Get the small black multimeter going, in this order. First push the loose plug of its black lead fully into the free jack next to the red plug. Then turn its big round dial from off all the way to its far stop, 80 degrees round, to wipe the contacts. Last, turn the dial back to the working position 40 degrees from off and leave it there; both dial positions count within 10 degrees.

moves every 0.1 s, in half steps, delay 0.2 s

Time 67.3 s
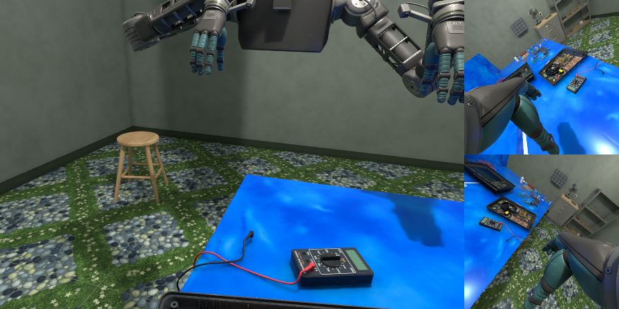C521 R491515439500600501473501404096t515488623i521606624m504606625r487607622e426494513 L605520397500600501526499596096t515512623i521394624m504394625r487393622e656519483

hold
Lm500502500
Li498500500m500519499r500511501
Li496500500m500544485r500542494
Li495500500m501554462r502563467
Lm502539457r503549448
Li498500500m502516471r502521457
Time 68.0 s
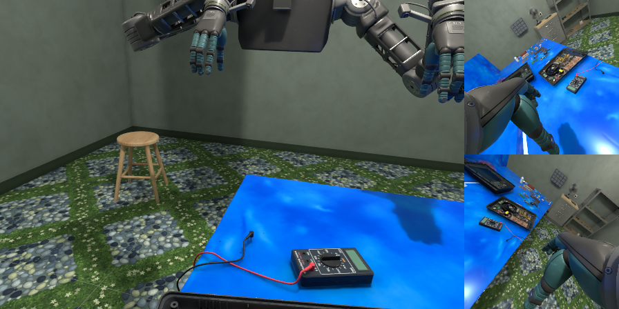C521 R491515439500600501473501404096t515488623i521606624m504606625r487607622e426494513 L605520397500600501526499596085t515512623i518395624m504430616r487425619e656519483

Lr501502478
Lm500501494r500499492
Lm500500495
Lr500500499 B500499496
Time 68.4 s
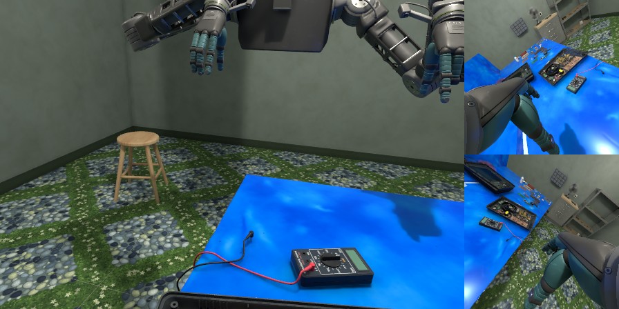C521 R491515439500600501473501404096t515488623i521606624m504606625r487607622e426494513 L605520397500600501526499596072t515512623i515395624m506456579r490460568e656519483

B500497487
B500495473
B500492458
B500489445
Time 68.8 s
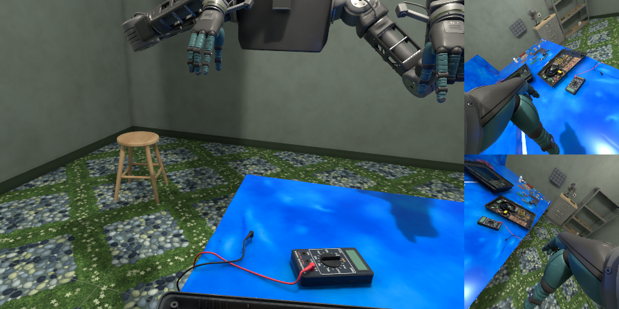C521 R488515441500600501471501404096t515488623i521606624m504606625r487607622e425494514 L602520396501600501529499596072t515512623i515394624m506456574r490460566e655519482

B501486435
B502485427
B503484421
B503484419
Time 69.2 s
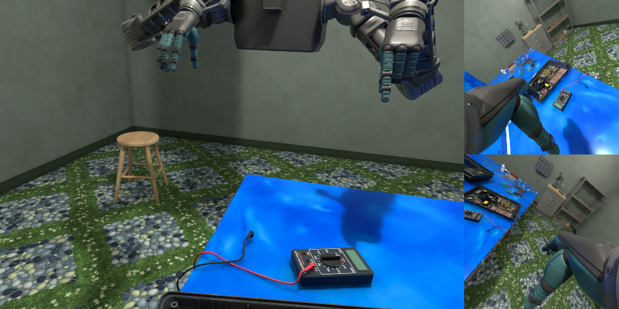C521 R467515453500600501457501410096t515488623i521606624m504606625r487607622e418494534 L572520391501600501543499590072t515512623i515394624m506456574r490460566e640519469

B504484419
B505485421
B506486426
B506488434
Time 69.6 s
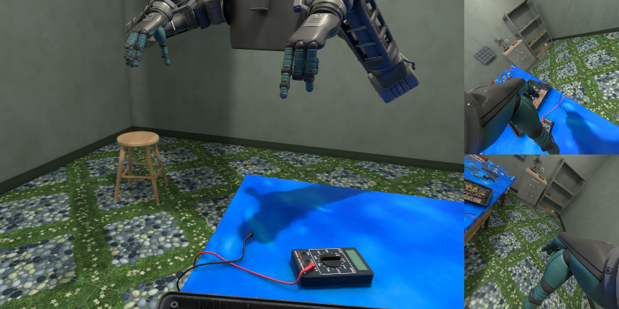C521 R441515475501600501437501422096t515488623i521606624m504606625r487607622e411494564 L529520392501600501562499578072t515512623i515394624m506456574r490460566e614519452

B505490445
B504492457
B503495471
B502498485
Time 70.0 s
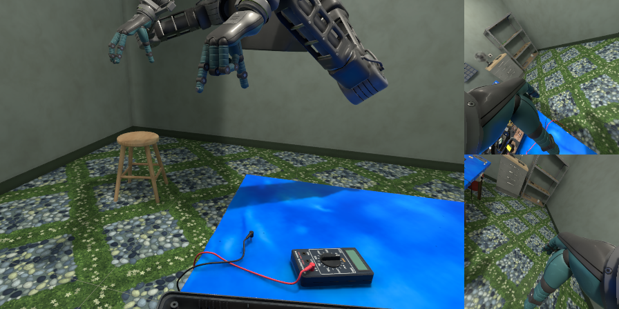C521 R423515495501600500425501434096t515488623i521606624m504606625r487607622e410494590 L496520397501600500575499566072t515512623i515394624m506456574r490460566e588519442

hold
hold
hold
hold
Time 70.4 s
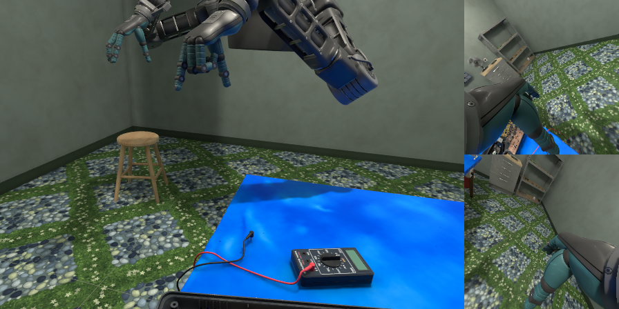C521 R420515500501600500422501437096t515488623i521606624m504606625r487607622e411494597 L489520399501600500578499563072t515512623i515394624m506456574r490460566e580519439

hold
hold
L502506498500494500500t500498501i500502501
L505512495500488500500t500488502i500511502
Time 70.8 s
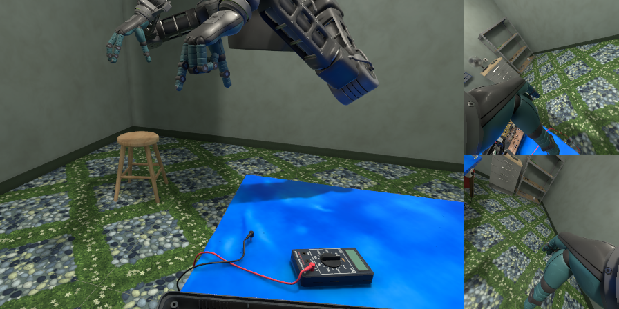C521 R420515500501600500422501437096t515488623i521606624m504606625r487607622e411494597 L489520399501600500578499563072t515512623i515394624m506456574r490460566e580519440

L510522492500478500500t500488501i500512501
L514530488500470500500t500488501i500510500
L519538485500464500500t500493500i500505497
L519540483500462500500i500509488
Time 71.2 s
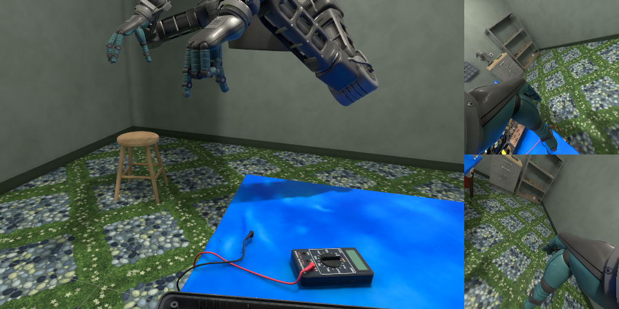C521 R420515500501600500422501437096t515488623i521606624m504606625r487607622e411494597 L490523398501600500570499571055t515502625i515407627m506456574r490460566e581520441

L519542483500460500500t500499497i501512482
L519542483500460500500t500495493i501510486
L519542483500460498500t501489485i501509493
L519540483500460498500t500490484i501510499
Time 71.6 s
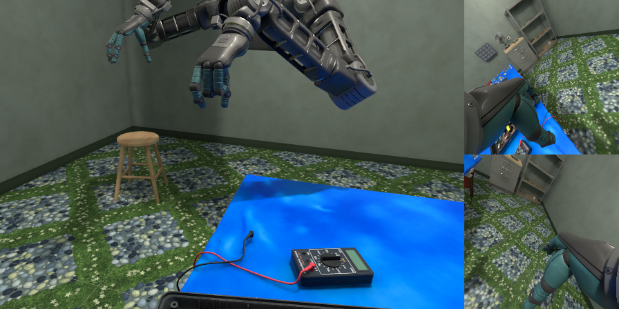C521 R420515500501600500422501437096t515488623i521606624m504606625r487607622e411494597 L494531395500600501549499587042t515495624i516421611m506456574r490460566e582523444

L519540483500460500500t500490489i501511500
L519542483500460500500t501491495i501505500
L519542483500462500500t501489499i500504500
L519540483500462500500t501490500i500502500
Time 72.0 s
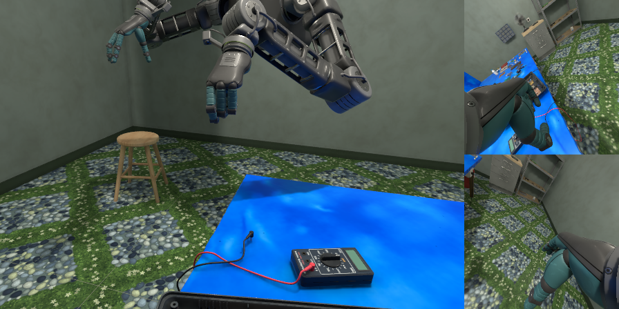C521 R420515500501600500422501437096t515488623i521606624m504606625r487607622e411494597 L498539391500600501523499597022t516482607i517433608m506456574r490460566e581526447

L519540483500460500500t500499499i501506498m500500499r500500499
L519540483500460500500t500501500i500501500m499500500r500501500
L519540483500460498500t500499500m500500501r500501500
L519542483500460498500m500500501r500500501
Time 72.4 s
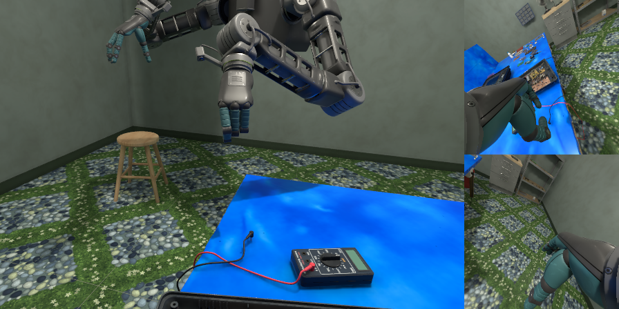C521 R420515500501600501422501437096t515488623i521606624m504606625r487607622e411494597 L502547388500600501496499600011t517473606i518438607m506456574r490460566e579530451

L519542483500460500500t501494498i501505498m500500499r500499499
L519542485500460500500t501498500i500499500m500500499r500499500
L519540483500460500500i500499500m500500501e479506504
L519540483500460500500t500501501m500500501
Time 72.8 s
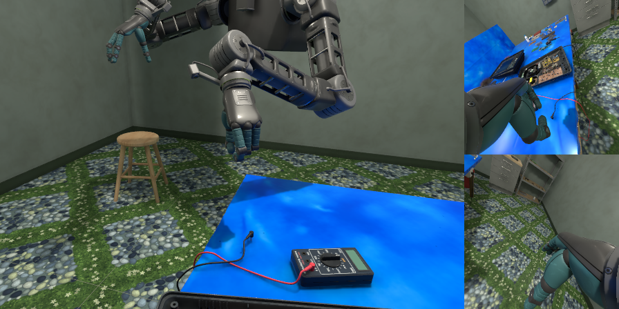C521 R420515500501600501422501437096t515488623i521606624m504606625r487607622e411494597 L506556385500600502469498595007t517470606i518439607m506457574r490460566e574532453

L520540481500460500500
L519542485502460498500
L519542485502462498500
L519540483500462500500
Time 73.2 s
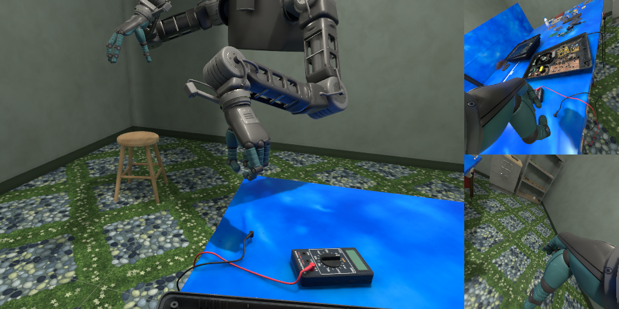C521 R420515500501600501422501437096t515488623i521606624m504606625r487607622e411494597 L510564381499600502444498583008t518470607i518436608m506457575r490459566e570533454

L519542483500462500500
L517544487500464500500
L512546490500472500500
L508548491500482500500
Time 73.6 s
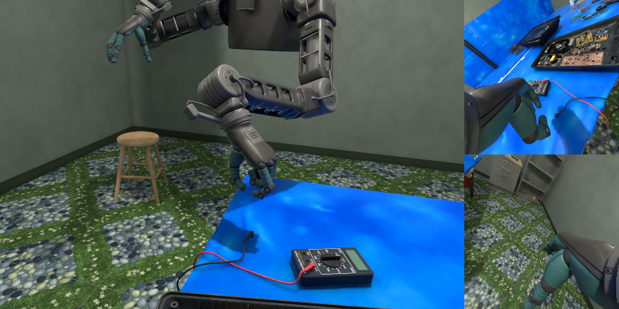C521 R420515500501600501422501437096t515488623i521606624m504606625r487607622e411494597 L514572378499600503424498565009t518470607i518436608m506457575r490459566e563534455

L505550495
L502548498
L502538502
L500526502
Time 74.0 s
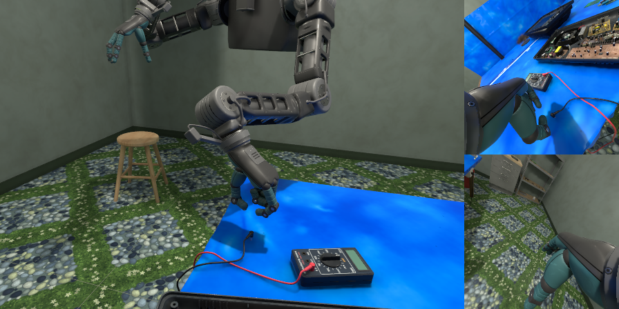C521 R420515500501600500422501437096t515488623i521606624m504606625r487607622e411494597 L515582377499600503417498556009t518470607i518436608m506457575r490459566e559534455

L500512500
hold
hold
hold
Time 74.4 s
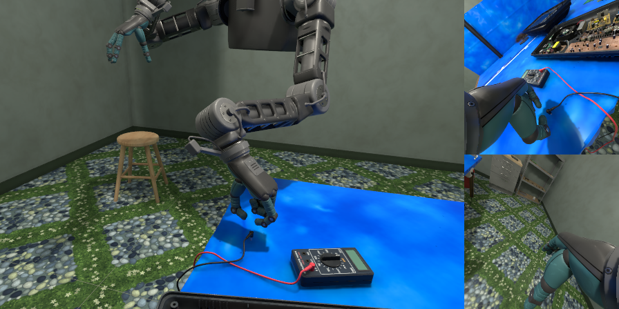C521 R420515500501600500422501437096t515488623i521606624m504606625r487607622e411494597 L515586377499600502417498556009t518470607i518436608m506457575r490459566e558535456

hold
L501504496500500498500
L503508492501500496500
L504514489501500492500
L504516489502500490500
L502518490
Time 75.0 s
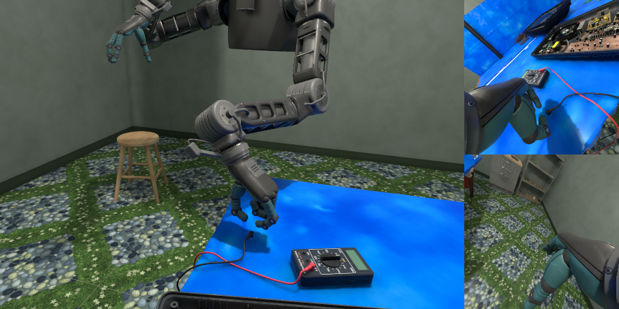C521 R420515500501600501422501437096t515488623i521606624m504606625r487607622e411494597 L516587376501600503417499556009t518470607i518436608m506457575r490459566e558534456

L501518494501502496500
L502518498
L502516500
L500514500
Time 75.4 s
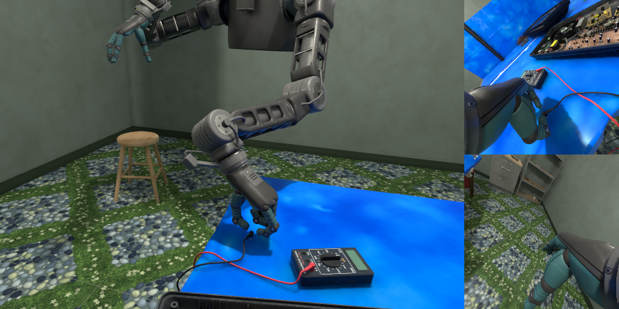C521 R420515500501600501422501437096t515488623i521606624m504606625r487607622e411494597 L516591374505600504418502557009t518470607i518436608m506457575r490459566e555533454

L500510500
L500506500
hold
hold
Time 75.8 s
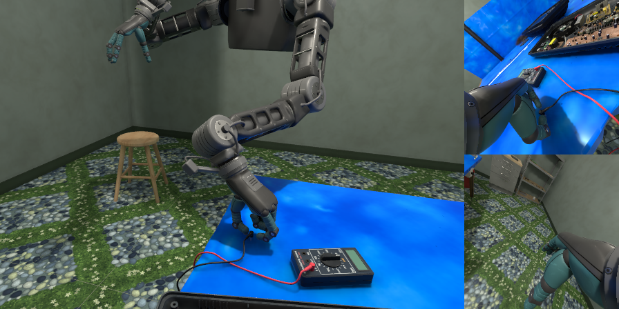C521 R420515500501600501422501437096t515488623i521606624m504606625r487607622e411494597 L516593374505600504418502557009t518470607i518436608m506457575r490459566e554533454

hold
Lt500495499i500505500
hold
Lt500496500i501505500
Li501505500
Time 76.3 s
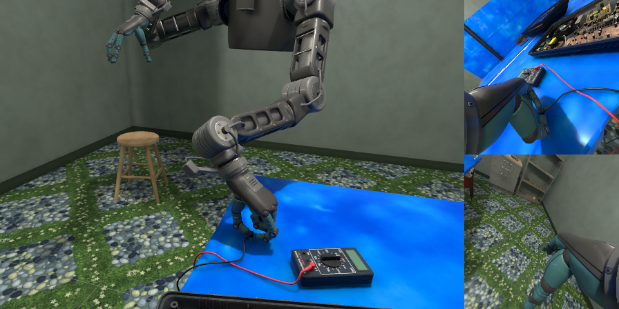C521 R420515500501600500422501437096t515488623i521606624m504606625r487607622e411494597 L516594374505600504418502557005t518468606i518439608m506457574r490459566e554533454

Lt500499500i501505500
Lt500498500i500505500
Lt500498498i500503498m500500499r500500499
Lt501494495i501506495m500500497r500500497
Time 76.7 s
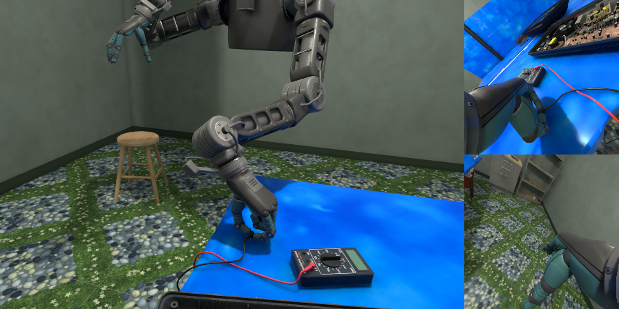C521 R420515500501600500422501437096t515488623i521606624m504606625r487607622e411494597 L516594374505600504418502557000t518465607i519444608m506457574r490459566e554533454

Lt501490493i502509493m500500497
Lt501490495i502508495m500500497r500500497
Lt501490496i502510496m500500497r500500497
Lm500500497
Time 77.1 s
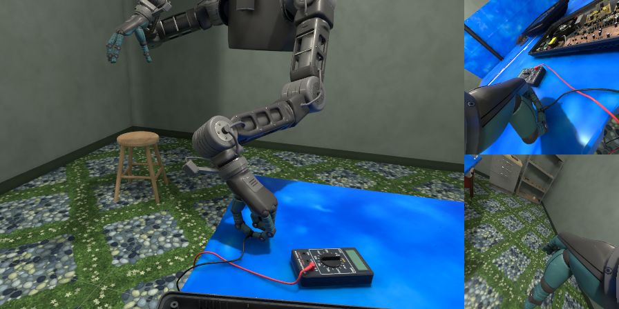C521 R420515500501600501422501437096t515488623i521606624m504606625r487607622e411494597 L516594374505600504418502557000t518464604i519445606m506457572r490459563e554533454

Lt501492497i500508496m500500497r500500497
Li499508495m500500497
Lm500500497r500499497
Lt503491496m500500497r500499497
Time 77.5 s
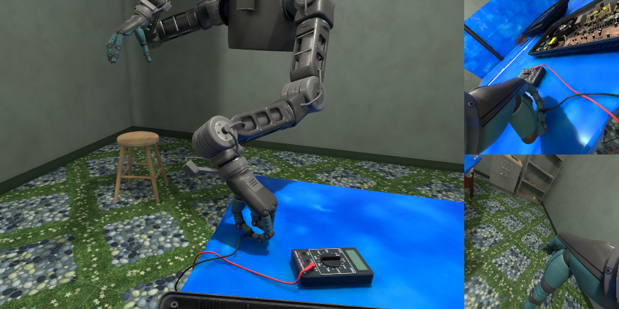C521 R420515500501600501422501437096t515488623i521606624m504606625r487607622e411494597 L516594374505600504418502557000t517464605i521446608m506457568r490459560e554533454

hold
Lm500499498r500499499
L500496500
L500492500
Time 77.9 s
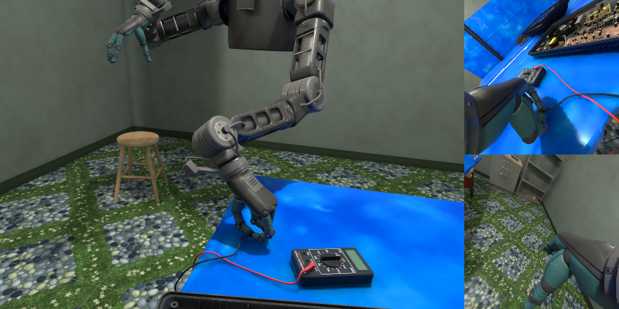C521 R420515500501600500422501437096t515488623i521606624m504606625r487607622e411494597 L516594374505600504418502557000t517464605i520446608m506456564r490458556e554533454

L502482498
L507470495
L515456486498500500500e519494487
L522450480e523490484
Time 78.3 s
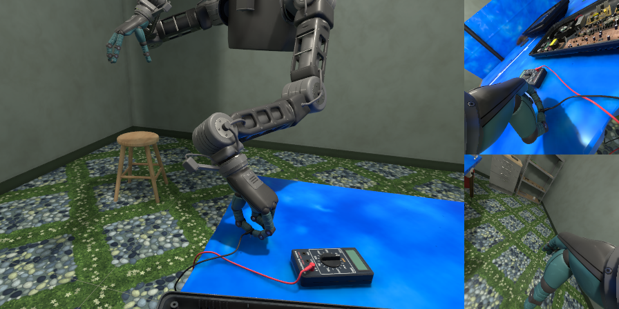C521 R420515500501600501422501437096t515488623i521606624m504606625r487607622e411494597 L517591374505600504418502557000t517464605i520446608m506456563r490457556e555533454

L534456468496500499500e526490482
L547470456494500497500e526490482
L559484446491500496500e528488479
L566490439491500496500
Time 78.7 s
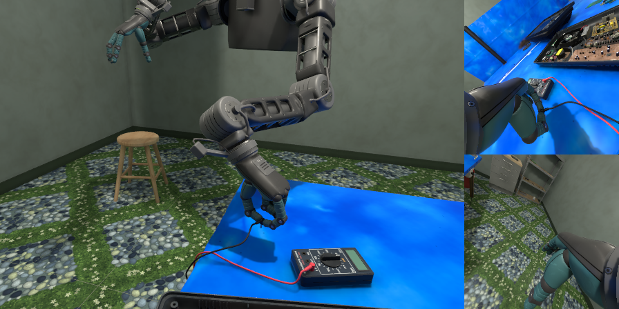C521 R420515500501600500422501437096t515488623i521606624m504606625r487607622e411494597 L522583369506600501418504557000t517464605i520446608m506456563r490457556e559531452

L566494441491500496500
L559498446491500496500
L542508461
L525518476496500499500
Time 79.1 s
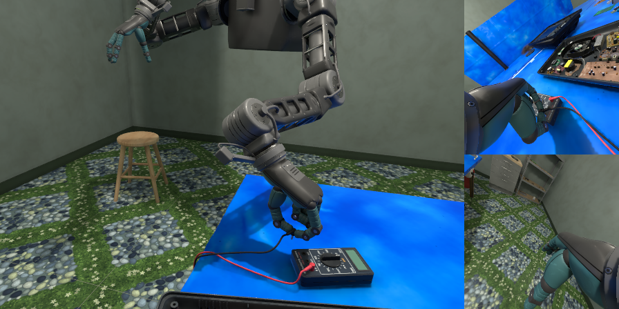C521 R420515500501600500422501437096t515488623i521606624m504606625r487607622e411494597 L535581357509600495418510556000t517464605i520446608m506456563r490457556e565529448

L510522492
L500518498
L498510500498500500500
Lt504491496i501509494m500499499r500499499
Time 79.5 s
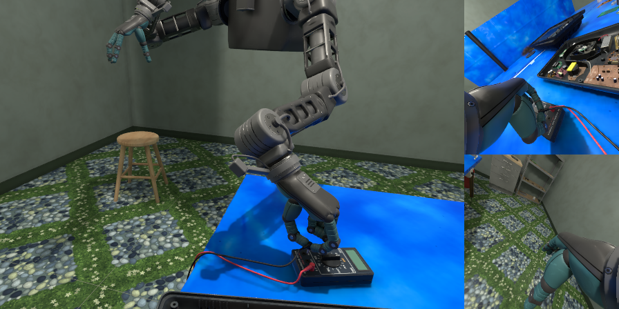C521 R420515500501600500422501437096t515488623i521606624m504606625r487607622e411494597 L540584353509599493418511556000t517464605i520446608m506456563r490457556e566527446

hold
hold
Li496509493
hold
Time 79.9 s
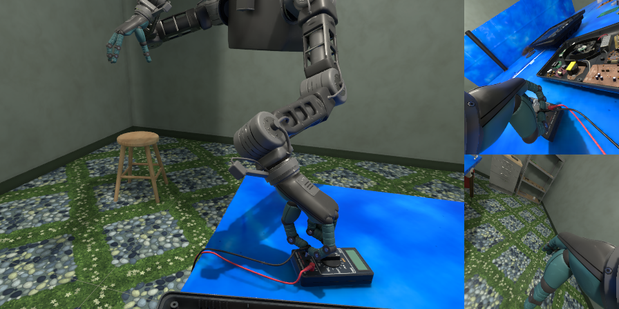C521 R420515500501600501422501437096t515488623i521606624m504606625r487607622e411494597 L539585353510599492418512556000t518464605i526447607m506455562r490457556e565527446

hold
L502502500500500498500i501509494
L502504500503500496500t502491496i501508495
L502506500503500494500
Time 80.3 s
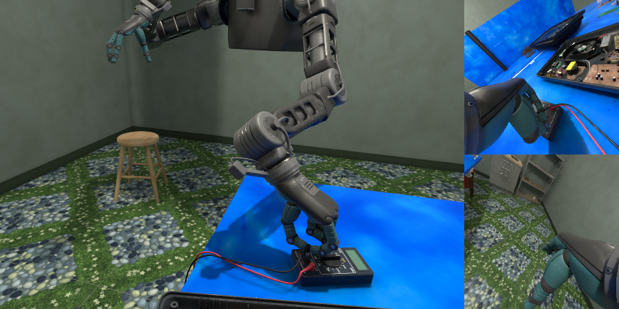C521 R420515500501600500422501437096t515488623i521606624m504606625r487607622e411494597 L539585353510599492418512556000t519464606i519446607m506455562r490457555e565527446

L502506500503500492500
L504506503501500492500
L502504502501500494500t501492497i502507496
Lt500496499i501504498
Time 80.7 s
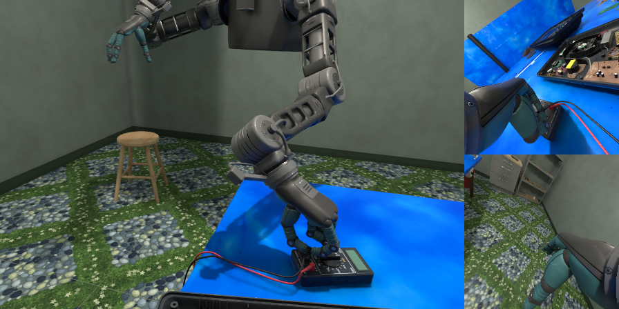C521 R420515500501600500422501437096t515488623i521606624m504606625r487607622e411494597 L540586353514599494419515556000t520464606i519446607m506455562r490457555e564527446

hold
Li500504497
hold
hold
